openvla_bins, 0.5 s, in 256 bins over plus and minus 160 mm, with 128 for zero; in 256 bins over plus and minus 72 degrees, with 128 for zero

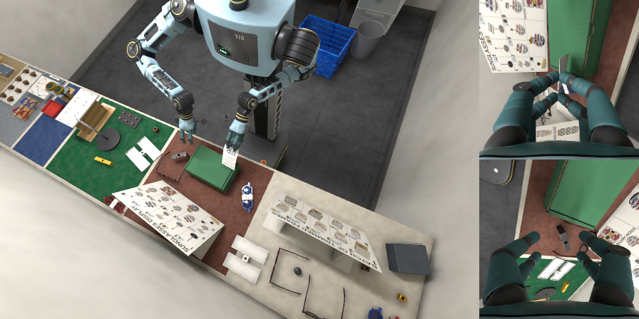R -246 -114 1086, -7 59 81, -8 80 -59, 56, tips 18 -35 131, 19 37 131, -19 37 131, -19 -38 131. L -34 -57 1023, -31 86 41, 41 -27 87, 0, tips 19 6 130, 19 -6 131, -19 -8 130, -19 3 130. Base. Camera 1112, -11 -35 -93

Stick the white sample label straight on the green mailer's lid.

123 204 102 145 149 144 36 128 139 128 128 116 128 128 116 128 128 140 128 73 144 128 128 128 128 0 128 128 128 128 128 128 128 128 128 128 128 128 128 128 128
